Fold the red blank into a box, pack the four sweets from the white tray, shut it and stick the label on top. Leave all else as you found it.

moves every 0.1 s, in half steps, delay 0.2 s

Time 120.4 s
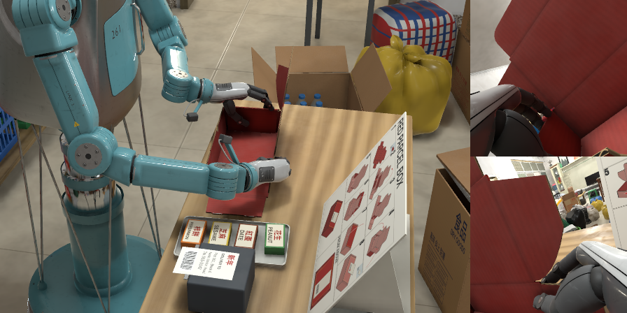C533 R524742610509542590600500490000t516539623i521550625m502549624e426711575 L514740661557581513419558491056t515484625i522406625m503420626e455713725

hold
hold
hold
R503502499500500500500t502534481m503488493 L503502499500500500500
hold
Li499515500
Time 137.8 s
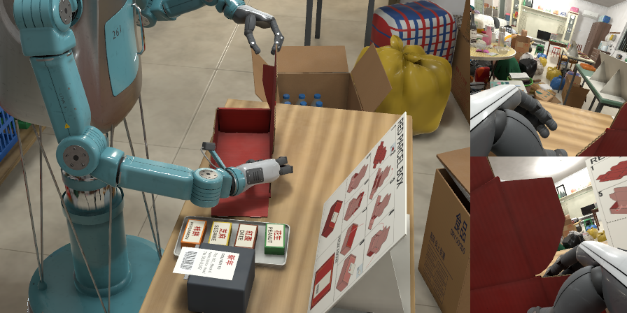C533 R523743610526540588596480481036t516521625i521572626m503572625e419715582 L521704685514557419401500483028t515474624i521431626m504432625e435705758

Rm501500500
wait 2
R501494484500490512500t500498500i500502500m500502500 L501518498502508501500t500499500i500502500m500501500
R503490466501482524500 L502534497504516500500t501493499i500505499m500503499
R504486448501480529500t500497500i500502500m500503500 L503542495504518500500t500498500i500502500m500501500
R501484439498482525500 L503542495504518500500t500501501i500499500
R499482423495488516500i500501500 L502542497504520500500
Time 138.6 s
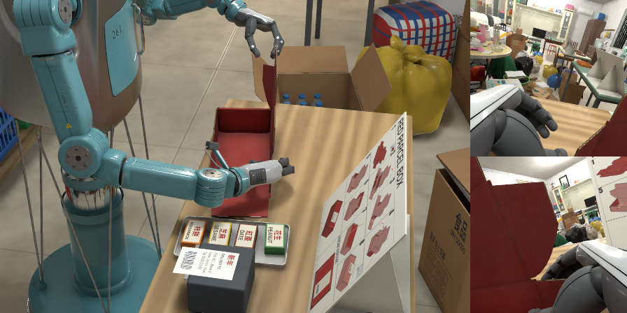C533 R523742606514541590599491489039t515520625i521574626m504574625e424711573 L521708684508559420400500490022t515471624i521435625m504433625e437703761

R493480415491496506500t500498500i500502500m500502500 L502538497504518500500
R470472431485500502500t500498500i500503500m500502500 L501524498503512499500
R445466463478500500500t500498500i500502500
R428462502470500502500e410488448 L498500499
R421462535463500502500
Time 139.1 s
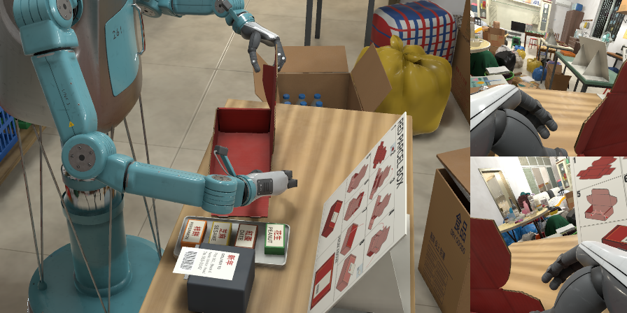C533 R518736587504550586600500496044t515517625i521577626m504577625e421706560 L522717683496561421400500505026t515474625i521433625m504433625e440700765

R426466564458498502500
R437468581454498502500
R445470586450498501500e487504509
R451474585447496502500e513520527
R465480577446494503500
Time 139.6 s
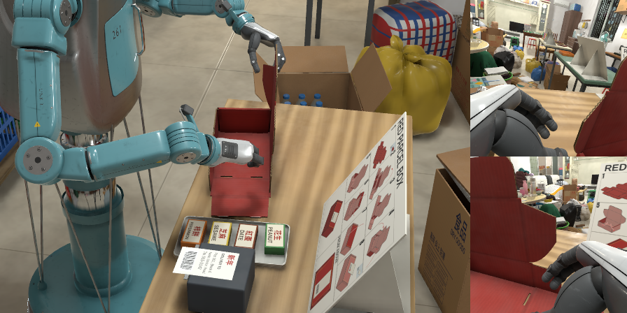C533 R498728602502582557600500496045t515517625i521577626m504577625e405703552 L521717683496561421400500505026t515474625i521433625m504433625e440700765

R478490569447492504500
R489498562447490504500
R495506556449488506500
R498526544460488508500
R501548529471492508500
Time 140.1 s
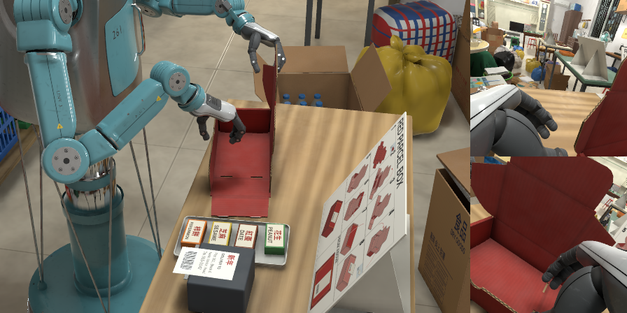C533 R492727617497598517600502502045t515517625i521577626m504577625e421709565 L521717683496562421400500505026t515474625i521433625m504433625e440700764

R503564514487496506500
R505570503497498505500
R506572499500498504500
R506568499500500504500
R504556500
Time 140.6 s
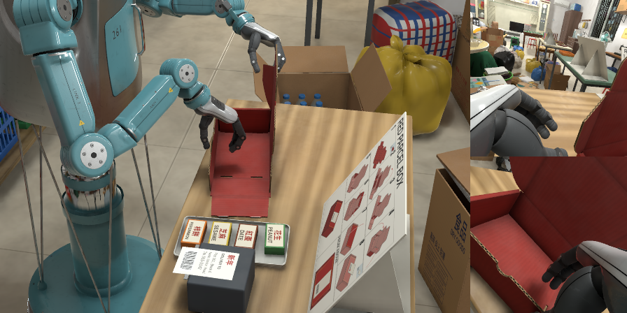C533 R492741621491600499599509506045t515517625i521577626m504577625e423711570 L521717683496561421400500505026t515474625i521433625m504433625e440700764

R502542501
R500522500
R496520500
Ri500504501
Rm500502501
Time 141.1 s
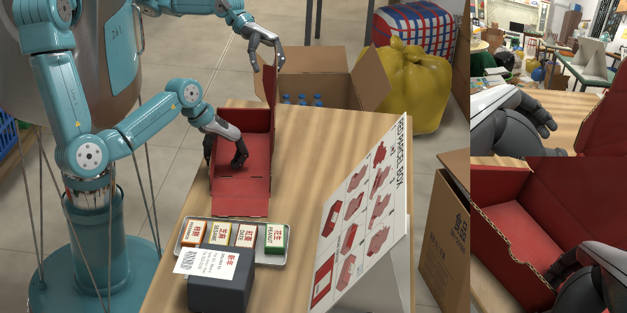C533 R494750622492600500599508506044t515516625i521574625m504576625e421711571 L521717683496561421400500505026t515474625i521433625m504433625e440700764

Ri501506501m500503501
Ri501507501
hold
Ri501508501m500504501 L504500500
Ri501509501
hold
Ri501510502m500504502
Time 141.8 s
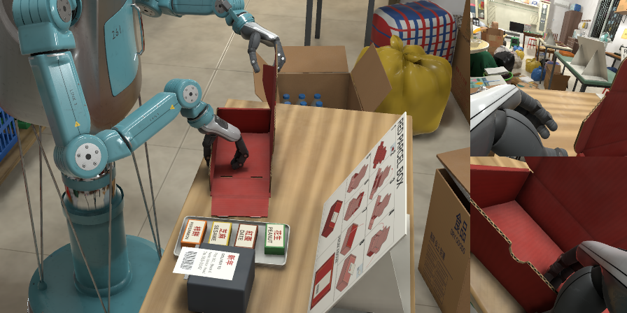C533 R494750622492600500600508506044t515516625i521574625m504576625e420712571 L521717683496561421400500505026t515474625i521433625m504433625e441700764

hold
R497520498i502511502m500504502 L500502488497500501500
R497524498 L497502467493500500500
Ri502512501m500505501 L489504458492500502500
Ri502513501 L477504462494500501500
Ri501514500 L465502473
R496524500 L454500483
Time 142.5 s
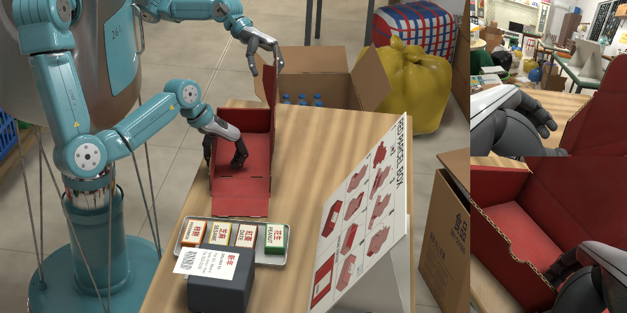C533 R494750621493600500600507506044t515516625i521574625m504576625e420712570 L518717676496558418400500505026t515474625i521433625m504433625e439704760

Ri501515501 L452500482500498500500
Rm499505502 L458502473500492500500
Ri502516501 L465502461500482500500i501502500
Rm499505502 L473502452500474500500
Ri502517501 L483500460500478500500
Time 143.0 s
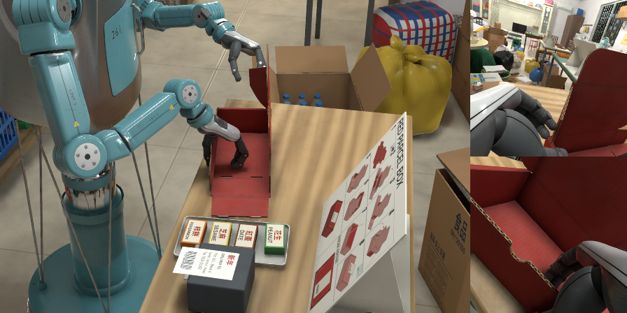C533 R494750622493600500600507506045t515516625i521575625m504577625e420712570 L507717669502558418400500498027t515474625i521431626m504433625e427710752

L492500479499488502500
Ri502517501 Li500503499
Ri502517500 L504502498
Rm500505502
Ri502518500 L504502486500496500500
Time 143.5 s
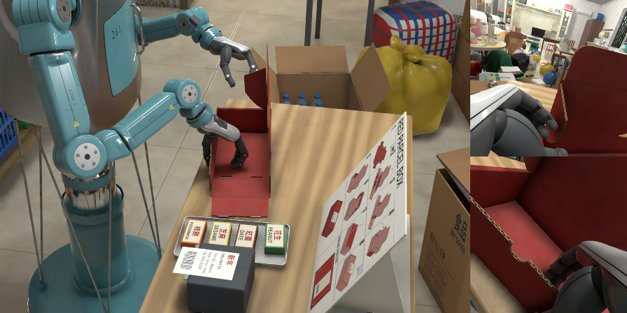C533 R494750622493600500600507506046t515516625i521576625m504577625e420712570 L505717664511557419401500487026t515474625i521433625m504433625e419714741

L504502464500488500500e491512451
L506502449500482500500e491516433
L511502445500480500500e495514426
L521502449500480500500i500500501e504512431
Ri500515501 L529502454500480500500i500499501e518508442
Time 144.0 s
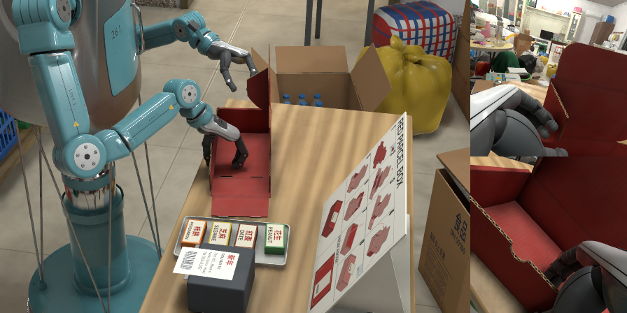C533 R493750622493600500600507506046t515516625i522578625m504577625e420712570 L506717656520557420403500476025t515474625i521434625m504433625e418717728

L535500463500484500500e533506459
L538502474502490501500i500498500e543504477
Ri500514500 L537502483502494501500e543502492
L534502488500496500500i500497500e539500499
L525502494e526500500
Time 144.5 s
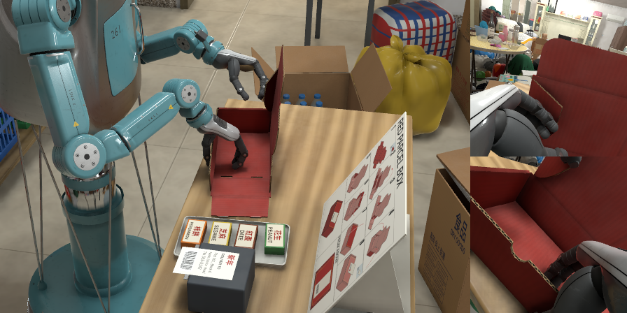C533 R493750622493600500600507506047t515516625i521578626m504578626e420711570 L515717647530558424407500464025t515474625i521434625m504433625e426718719

Ri500513500m501504501 L513502499500498500500e512500500
Lm500499500
hold
Rm501503501 Li500498501
Ri500513500
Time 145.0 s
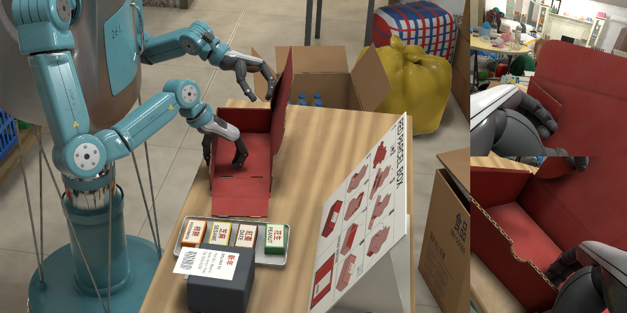C533 R494750622493600500600507506047t515516625i521578626m504578626e420711570 L517717647531557424407500462026t515474625i521433625m504433625e429718719

Ri500512500
L506504499i500498500
L506506499
Ri500512500
Rm500503501
hold
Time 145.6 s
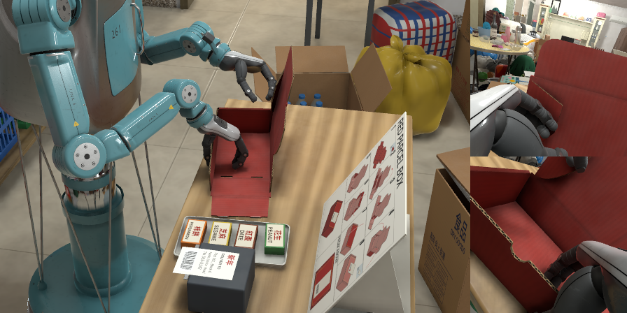C533 R494750622493600500600507506047t515516625i521578625m504578625e420711570 L518717647531557424407500462027t515474625i521432625m504433625e429718719

L504502500i500499500
Ri500511500 L512502500
L521500501e526498512
Rm500502501 L523500501e536498518
L523498501i500501500e533498516
L516500501
Lm500497501
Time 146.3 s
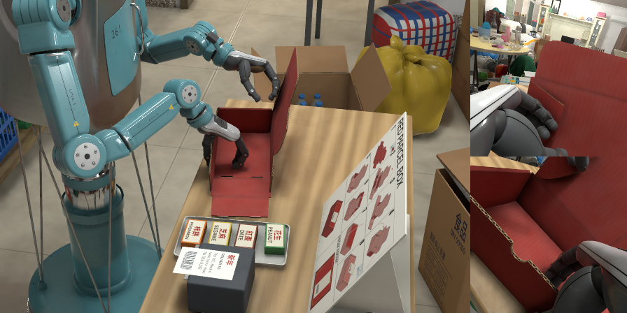C533 R494750622493600500600507506046t515516625i521578625m504578625e420712571 L521717647531557424407500462026t515474625i521431625m504435625e435718722

Ri500510501 Lm500496501
hold
R497520498 L499502502m500495502
R497504498 L470502514502504501500e487498535
R497482498 L438502530503508502500m500495501e469494561
R498460496498502506500 L420502539508514503500e458490573
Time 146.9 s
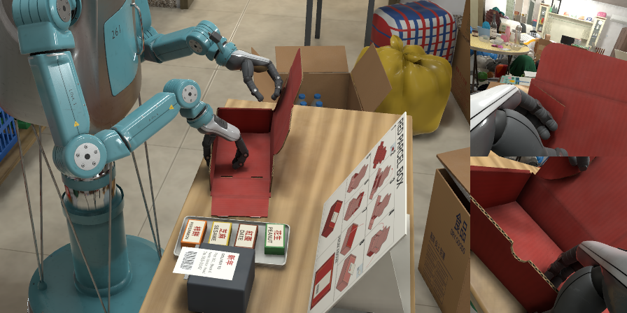C533 R494750622493600500600507506047t515516625i521579625m504578625e420711571 L521717648531557424407500462026t515474625i521432625m504433626e434718725

R497442498501506503500i500496500m500499500 L419500541511518505500m500501500e463482576
R493432496500510500500i500492500m500498499 L430502539517522506500m500503499e489478573
R494428491499512497500t500497500i500494499m500501499 L447504535526524507500t500502500i500498500m500500499
R499436476499512497500 L465508521535524505500t500508500i500492500m500493499
R508450458499510497500e512486477 L479508503542524505500t500510500i500491500m500491500
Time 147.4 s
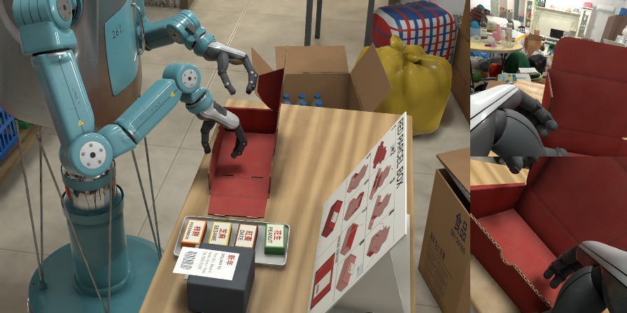C533 R492737621491600500600509501049t515516625i521581626m504578626e424711571 L502718658518567428403500476027t515474625i521432625m504432626e429714743

R519474441500506496500e501482461 L487510487546524506500
R525494431499502494500 L490512479549524505500
R527502427499500494500 L490514475552522504500
R527504427502500494500 L490514475552522504500
R528508430507500493500 L490518475552522504500
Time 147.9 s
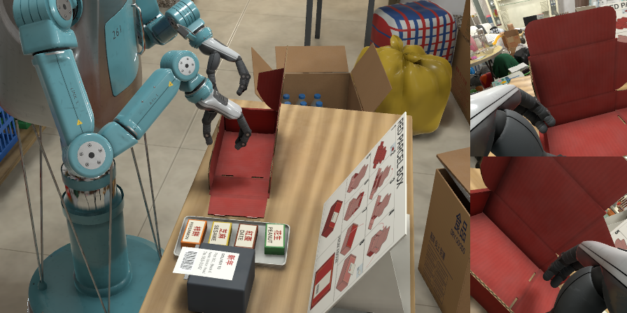C533 R496728607495600500600505495052t515514625i521580625m504581625e424706562 L496721658502591458400501497046t515484625i521423625m504423625e446714735

R528516437514500492500 L491524477550522503500
R527524451527500496500 L493538481539518506500e536490462
R525532464535500496500 L498554489525510506500e514494485
R522534476541502495500 L503568495511504505500
R519536481543502496500 L506572499504502505500
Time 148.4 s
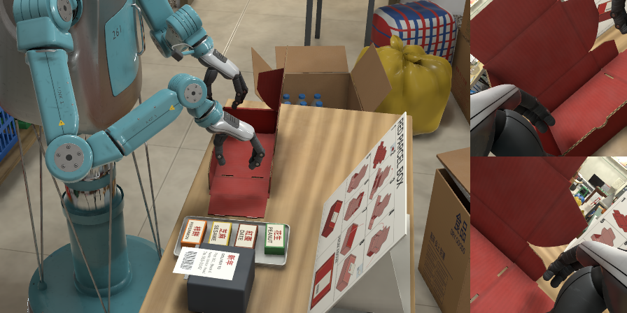C533 R504732592500599515600501496052t515514625i521580625m504581625e416702553 L494729654494600498401494515046t515484625i521423625m504423625e457712722

R518536483544500497500 L504574500500500504500
R519536486543500496500 L504572500500500504500
R519538489543502496500 L504560500
R519536489540502497500 L503544499
R513522491525500497500 L503524499
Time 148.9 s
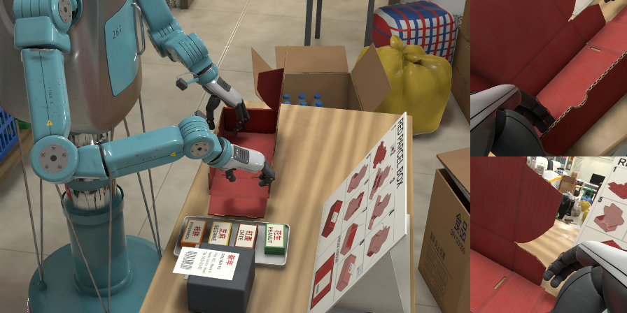C533 R509741589502586551600500496052t515514625i521580625m504581625e413702552 L495748654490599502402489516046t515484625i521423625m504423625e453714725

R504508498510500499500 Li501496501
L494520501m500497501
Li501493501m500496501
R504502500 Li501493502
R520502498500506500500 Li501492502m500495502
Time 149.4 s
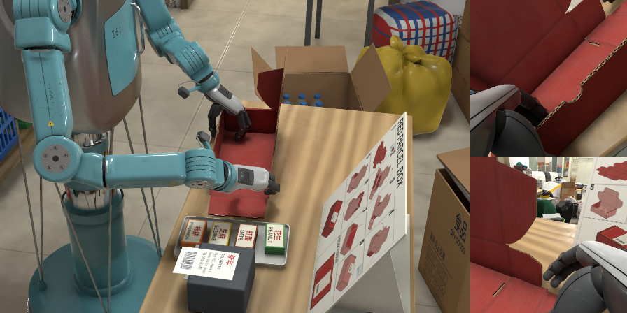C533 R511744588503577564600500495052t515514625i521580625m504581625e414703554 L496750653492600501401492515043t515484625i521427624m504425624e452714725

R534500503500512500500 Li501491502
R532500525500510500500 Lm500495502
R518502547 Li502490502
R490500548 Li502489502m500495502
R468500539
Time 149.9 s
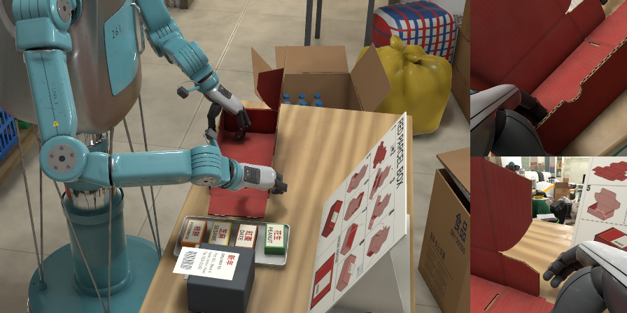C533 R517744593507577564599500489052t515514625i521580625m504581625e418705557 L496750653492600501401492515044t515484625i521426625m504424625e452714725

R452502531 Li502488501m500494502
R450502534 Li502487500m500494501
R463502547
R480502558i500497501 Li502486501
R498502563
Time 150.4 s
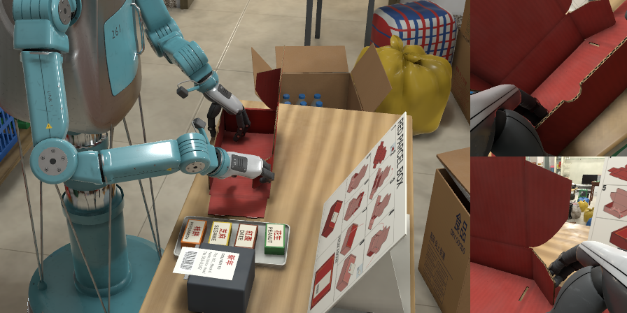C533 R507744602508577563599499489053t515514625i521583625m504581625e408708560 L495750653492600501401492515045t515484625i521426625m504423625e452714725

R510502559i500497500 Li502486501
R518502547
R517502532i501499500 Li503485501m500495502
R513502517i501501500
hold
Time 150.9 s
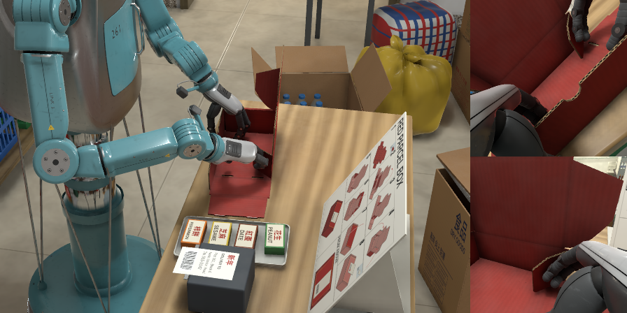C533 R507744616507577564599500489051t515514625i521578625m504581625e410712568 L495750653492600501401492515045t515484625i521425625m504423625e452714725

Ri500501500 Li502485501
Ri500502500
hold
hold
R506502499
R507502497 Li501486500
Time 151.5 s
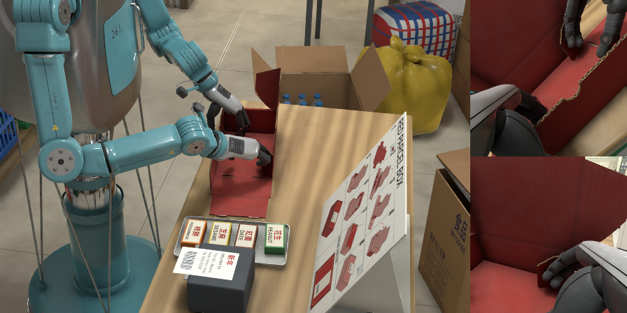C533 R508744618507577564599500489051t515514625i521579625m504580625e411712569 L495749653493600501401493515047t515484625i522423626m504422625e452714725

Ri499502500
Lm499496501
hold
Ri500501500
R497502482
R488502452 Lm500497502
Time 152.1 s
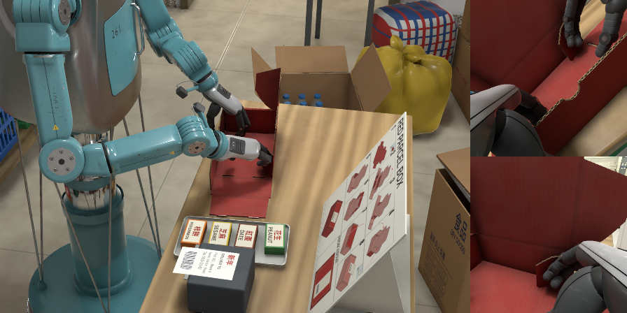C533 R508744618507577564599500489052t515514625i520581625m504580625e411712569 L495749653493600501401493516047t515484625i521423625m504422625e452714725

R479502429
R474502422
R473502423i501500500 Lm501497502
R472502425i500499500 Li501487500
R460502439i500499500
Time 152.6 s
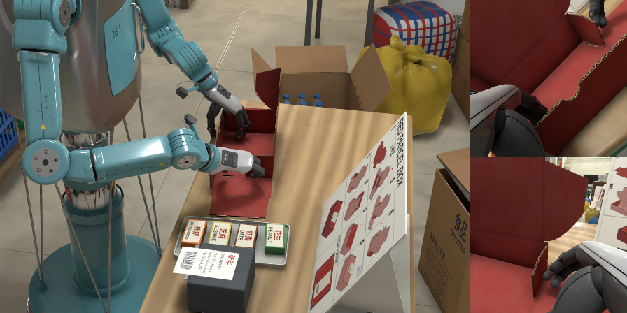C533 R502744601507577564599499489052t515514625i521581625m504580625e404706557 L495749653493600501402493516047t515484625i521422625m504422625e452714725

R443502463
R442502498
R457502530 Li500489501
R490502538
R522502528
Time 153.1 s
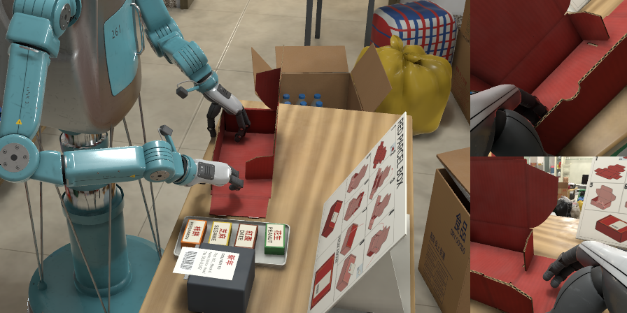C533 R489744595508577564599499489052t515514625i521580625m504580625e392700551 L495749653493600501401493516047t515484625i522421625m504423625e452714725

R545500515 Li500490500m501497501
R556502505
R556502505t500498500i500502500m500502500 Li500491500
R553500517t500498500
R546500532t500498500i500503500m500503500
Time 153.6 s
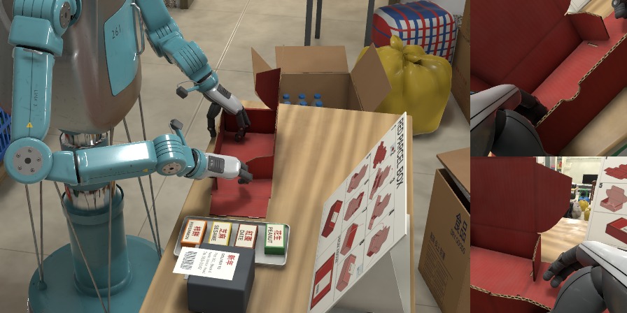C533 R499744600507577564599500489054t515512625i521581625m504581625e401705555 L495749653493600501401493516047t515484625i521421625m504423625e452714725

R537500542
R527496548t501497500i500503500m500503500 Li500492501
R514494552t502497500i500503500
R507490552t503495500i500505500m500504500
R502490546i501505500
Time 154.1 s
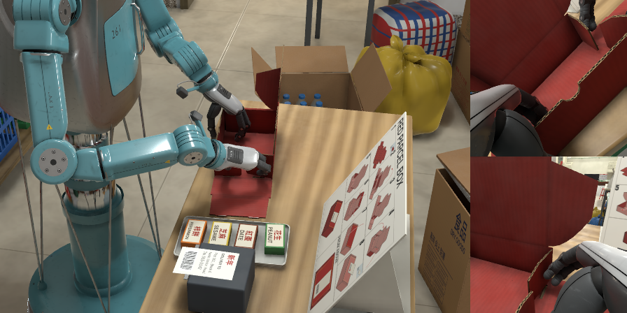C533 R507743610507577564599500489062t513508624i521584625m504585625e410709563 L495749653493600500401493516047t515484625i521422626m504423625e452714725

R500490538t503495500i501505500m500503500
R497492531i501504500 Li500493501m500496501
R497494519
R499498509 Li500493500
hold
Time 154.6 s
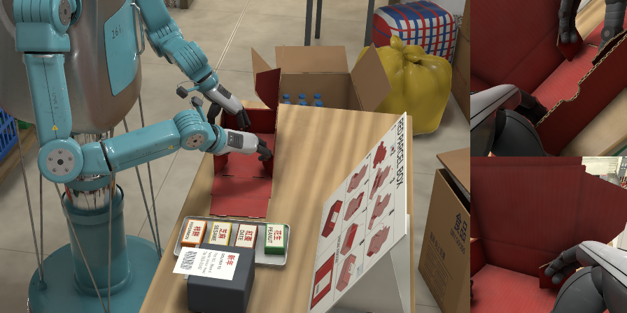C533 R507741620507577564599500489071t516503624i521590626m504588625e410712568 L495749653493600500401493516047t515484625i521422626m504422626e452714725

Rt500504500i500498500m500499500 Lm500497500
Rt500512500i500493500m500497500
Rt500518499i499489500m500495499 Li501494501m500497501
Rt500511500m500497500
R502502501t500501500i500498500m501500500
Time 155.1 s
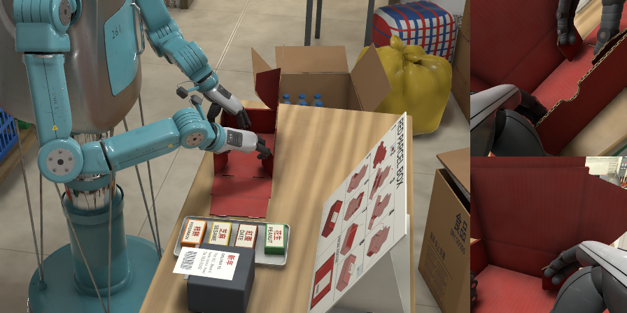C533 R507740620507577564599500489051t516517624i521582626m504584625e410712569 L495750653493600500402493516047t515484625i521422625m504422625e452714725

Rt500494501i500503500m500503501
Rt500492500i500505500
R502502501t500493500i500504500m500503500 Li501495501
Rt500494500i500503500
Rt500495500i500502500 Lm499497501
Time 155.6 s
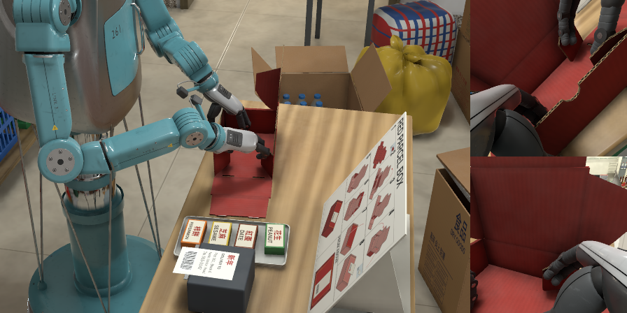C533 R506741620507577564599500489057t515513625i521584626m504585625e410712569 L496750653493600500401493516047t515484625i521422625m504422625e452714725

Ri500502500m500502500
hold
R504502490t500497500m500502500
R506504473t500496500i500502500m500504500 Li501495501
R505506451500498500500t500494500i500504500m500505500
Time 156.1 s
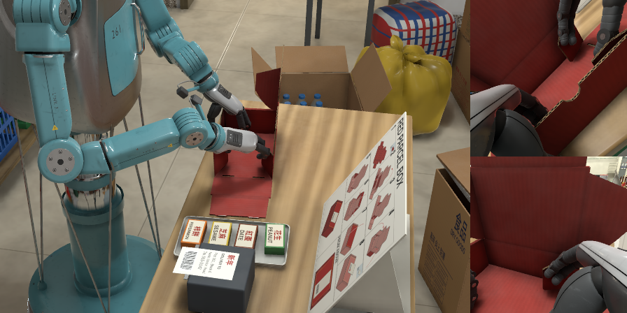C533 R507741619507577564599500489063t515508625i521587626m504586625e410712568 L496750653493600500401493516047t515484625i521422625m504422625e452714725

R502508433t500494500i500505500m500505500
R501506420t500497500i500502500m500501501 L504516505504502509500
R500504417m500499501 L516506505504508509500m500498502
R500502422501504498500t500504500i500497500m500495500 L517500506504508509500t500494500i500504501m500505501
R498502428503512495500i500496500 L508500505t500488500i500509500m500510500
